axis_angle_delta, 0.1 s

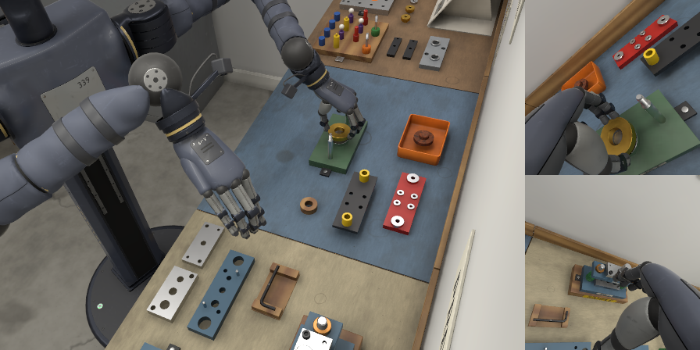R 573 37 312, 0 0 -100, 100 0 0, 96, tips 15 -12 123, 21 106 124, 4 106 125, -13 107 122, -28 104 102. L 419 473 57, 2 1 -100, -92 -38 -2, 47, tips 15 -14 124, 23 -77 125, 6 -77 125, -10 -43 55, -22 -42 51. Camera 1002 -218 915, -54 40 -74, 68 73 -10

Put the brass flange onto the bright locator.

right position: 0.0 0.0 0.0
left position: 0.0 0.0 -0.7; rotation: 0.87 -0.05 -0.49 0.1; gripper: 3.2; thumb: 0.2 -3.0 -0.7; index: -0.1 1.3 -0.3; middle: 0.0 1.6 -0.4; ring: 0.0 0.0 0.0; little: 0.1 0.1 0.1
